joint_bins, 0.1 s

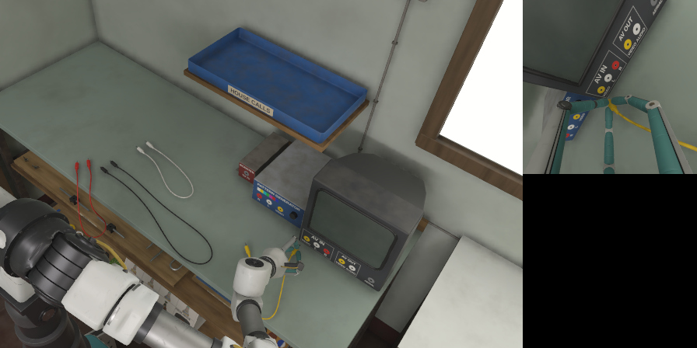R joints 28 74 -73 109 -20 -36 -77, 594 -386 51, 81 -1 -58, -58 1 -81, 8, tips 0 -9 198, 10 4 199, -11 4 198. Torso joints 396. Base. Camera -183 -690 1283, 58 34 -74, 57 -81 8

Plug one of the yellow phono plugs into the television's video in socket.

128 128 128 128 128 128 128 0 128 128 128 128 128 128 128 128 128 128 128 128 128
